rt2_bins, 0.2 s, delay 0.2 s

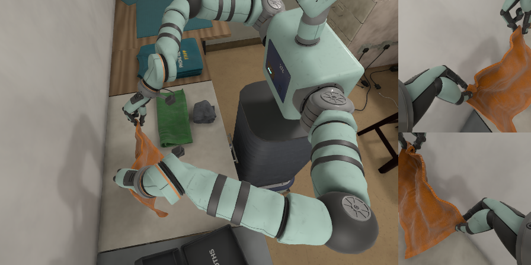R 585 99 1093, 13 15 -98, 97 19 15, 0, tips 14 31 106, 16 43 106, 6 38 53. L 593 311 1126, 19 -7 -98, -92 33 -20, 0, tips 13 -33 103, 14 -47 104, 6 -38 52. Base. Camera 425 501 1648, -4 -51 -86, -98 17 -5

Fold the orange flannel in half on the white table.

0 130 129 134 121 126 131 255 128 128 128 128 128 128 128 128 128 129 135 125 128 130 137 255 128 128 128 128 128 128 128 128 128 128 128 128
